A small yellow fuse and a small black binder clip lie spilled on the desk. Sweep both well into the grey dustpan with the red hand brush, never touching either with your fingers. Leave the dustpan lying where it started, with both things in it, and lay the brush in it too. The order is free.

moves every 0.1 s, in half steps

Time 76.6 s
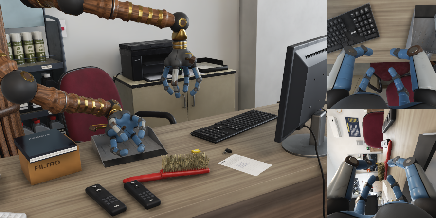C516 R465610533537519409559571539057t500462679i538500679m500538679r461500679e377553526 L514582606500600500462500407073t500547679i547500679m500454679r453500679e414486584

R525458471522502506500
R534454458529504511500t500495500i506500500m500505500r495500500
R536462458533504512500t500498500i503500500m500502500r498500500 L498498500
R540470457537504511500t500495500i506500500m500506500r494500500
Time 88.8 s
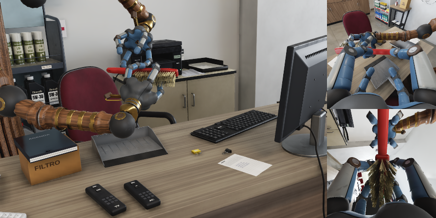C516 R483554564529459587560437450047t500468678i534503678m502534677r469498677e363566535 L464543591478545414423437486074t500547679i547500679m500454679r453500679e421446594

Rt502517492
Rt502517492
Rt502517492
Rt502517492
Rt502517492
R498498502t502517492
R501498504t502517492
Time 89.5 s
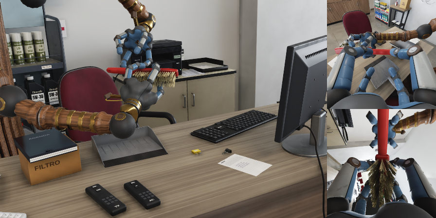C516 R483554564529459587560437450047t500468678i534503678m502534677r469498677e364566535 L464543591478545414424437486074t500547679i547500679m500454679r453500679e421446594

Rt502517492
Rt502517492
Rt502517492
Rt502517492 L496500499
Rt502517492 L493510483
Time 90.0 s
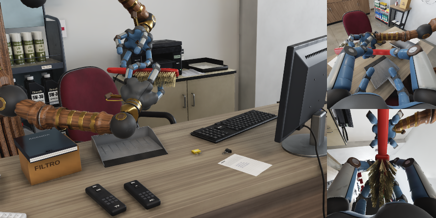C516 R483554565529459587560437450047t500468678i534503678m502534677r469498677e364566535 L464543591478545414424437486074t500547679i547500679m500454679r453500679e421446594

Rt502517492 L491520465500500502500t500499500i499500500r501500500
Rt502517492 L489526453498500502500
Rt502517492 L488528449t500497500i497500500m500503500r502500500e489514486
Rt502517492 L487524456t500497499i496500499m500505499r504500499
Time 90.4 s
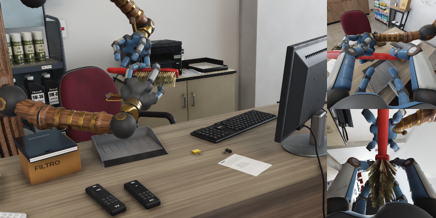C516 R483554564529459587560437450047t500468678i534503678m502534677r469498677e364566535 L462549581477544413424436487072t500545679i546500679m500454679r454500679e418449590

Rt502517492 L489518464t500492498i489500497m500512497r510500497
Rt502517492 L489512476t500498500i497500500m500502500r503500500
Rt502517492 L493508485t500495499i493500498m500507498r506500499
Rt502517492 L496504493t500502501i503500502m500496502r497500502
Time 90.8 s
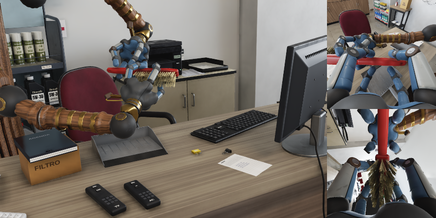C516 R483554564529459587560437450047t500468678i534503678m502534677r469498677e364566535 L460552575477545413424436487060t500540678i539500678m500461678r460500678e415450588

Rt502517492 Lm500497501r498500501
Rt502517492
Rt502517492 Lt500498500i498500500m500502500r502500500
Rt502517492 Lt500492500i491500500m500509500r508500500
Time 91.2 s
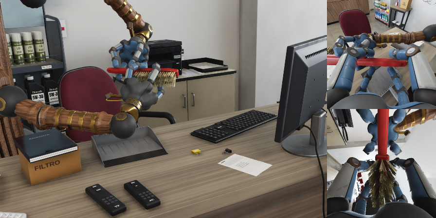C516 R483554564529459587560437450047t500468678i534503678m502534677r469498677e364566535 L460552574477545413424436487063t500541679i541500679m500459679r459500679e415450588

Rt502517492 Lt500488500i488500500m500512500r511500500
Rt502517492 Lt500489500i488500500m500512500r511500500
Rt502517492 Lt500488500i487500500m500512500r512500500
Rt502517492 Lt500488500i488500500m500512500r512500500
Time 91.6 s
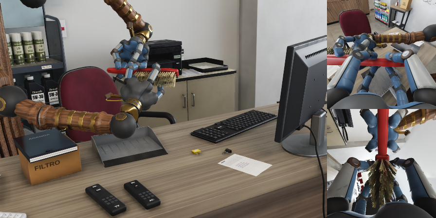C516 R483554564529459587560437450047t500468678i534502678m502534677r469498677e364566535 L460552574478545413424436487037t500528679i528500680m500472679r471500679e415450588

Rt502517492 Lt500498499i496500498m500504498r502500499
Rt502517492 Lt500495495i490499493m501510493r509501494
Rt502517492 Lt500491493i484499489m501517489r515501490
Rt502517492m484479490 Lt500489494i483498490m501518490r516501491
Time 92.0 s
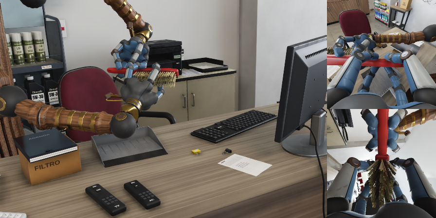C516 R483554565529459587560437450047t500468678i534502678m502534677r469498677e364566535 L460552574477545413424436487031t500526678i525501678m499475678r474499678e415450588

Rt502517492 Lm502516492
Rt502517492 Lr513503493
Rt502517492 Lm503515492
Rt502517492 Li486496492
Rt502517492
R496498501t502513494i480493491m493483493r516506493
Rt501504498i493496497m496494498r505504498 Li486495493m504515492r513505493
Rt500499500i501500500m500501500r499500500 Lt500490494i485495492m504516491r514505492
Rt500499500 Lt500488493i482495490m504519489r517505491
Rt500499500i502499500m499502500r498502500 Lt500486492i480495489m505521488r519505490
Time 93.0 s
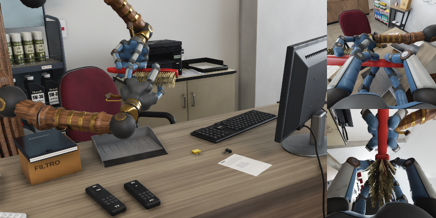C516 R483554564529459586559437450050t500465679i536503678m503535677r467496677e364567535 L460552574477545413424436487030t500525677i524502677m498476677r475499677e415450588

Rt500498500i502499500m499503500r498502500 Lt500487494i482494490m505519490r517505491
Rt500494499i506498500m498507500r493502500 Lt500491496i486494493m505514493r512506494
Rt500487499i513498500m498514501r485503500
Rt500486500i510498501m498511502r484504501 Lm506515492
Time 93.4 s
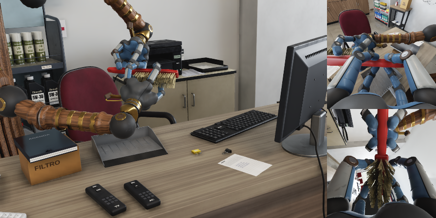C516 R483554564529459587560437450059t500461678i540502678m502539677r463497678e364567535 L460552574477545413424436487030t500525677i524501677m498476677r475499677e415450588

Rt500491500m499506501r486504501 Lt500488494i484494491m506518490r515506492
R498498500t500497501i503499501m499503501r489503501 L499496504t500487493i482495490m507520489r518506491
R497502495t500495500i507499500m499507500r491501500 L500492512t500485492i479495488m508523487r520506489
R494504489t500493500i509500499m499509500r495499500 L502486522
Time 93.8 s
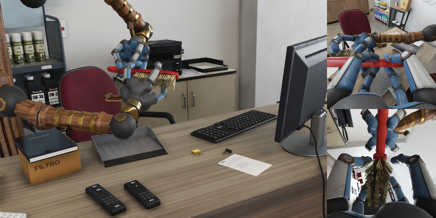C516 R483555564529459587560437450081t500449679i550500679m500550679r444501679e364566535 L460552575477545414425436487030t500525677i523500677m497476677r475499677e416450588

R491508484t500494500i507500500m500507500r499499500 L504482532i480495489m509523487
R489510478i504500500 L507480537m510523487e520494518
R488512472 L507478537
R487514468t500502500i498500500m500498500r502500500 L507480535
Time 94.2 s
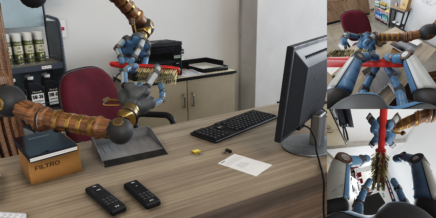C516 R481557558529459587560437450093t500443679i556500679m500556679r443500679e364566533 L462548582477545413425436486030t500525677i523500677m497476677r475499677e418448591

R482512469485498497500i496500499m500496499r503500499 L513486526507500496500
R476508472468498494500t500507499i488500498m500489498r510500498 L522492516515500495500
R468506474458498494500t500504500i496500500m500497500r504500500 L526496509519500492500t499485492m511523487
R463508477456500495500t500504500i497500501m500497501r503500501 L532500508523500491500
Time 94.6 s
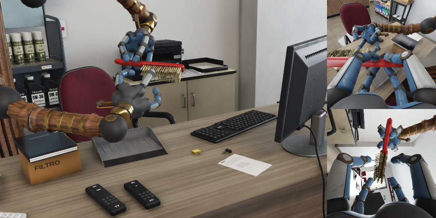C516 R476561552527476593558427464081t500449678i548500678m500549678r450500677e361566528 L467547587479553418423439480030t500525677i523500677m497476677r475499677e417447590

R458508482454500493500t500500501i502500501m500502501r498500501 L540508506525500491500e487504488
R453510487451498491500t500504499i493500499m500494499r506500499 L547514503527500491500t499485491m512523486r520507489e489510488
R450514496449496492500t500501500i498500500m500498500r501500500 L555520499529500490500e486520482
R448514504447498492500t500504500i495500500m500496500r504500500 L560528494531500490500e486530480
